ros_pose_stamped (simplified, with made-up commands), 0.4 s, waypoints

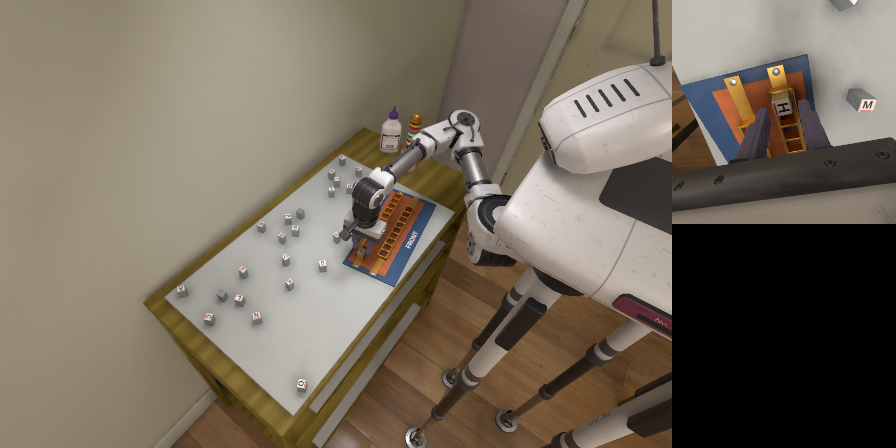R 549 99 66, 0 0 -100, 98 18 0, 33. Base. Camera 191 680 967, 40 -51 -76, -78 -63 1
pose: {position: {x: 0.5491, y: 0.0991, z: 0.0662}, orientation: {x: -0.642, y: -0.767, z: -0.002, w: 0.001}}
gripper: {position: 0.0335}
base: {forward: 0.0000, left: 0.0000, turn_left: 0.000}

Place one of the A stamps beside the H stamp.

pose: {position: {x: 0.6668, y: 0.0134, z: 0.0859}, orientation: {x: -0.681, y: -0.733, z: -0.001, w: -0.002}}
base: {forward: -0.0002, left: -0.0001, turn_left: 0.000}
